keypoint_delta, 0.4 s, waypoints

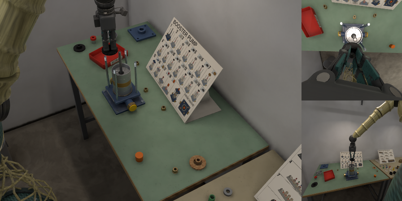R -165 792 1095, -1 100 -1, 23 -1 -97, 17. Base. Camera 1112, 0 71 70, 100 0 0

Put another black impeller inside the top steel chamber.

R536508509502499493498499508 B500500500
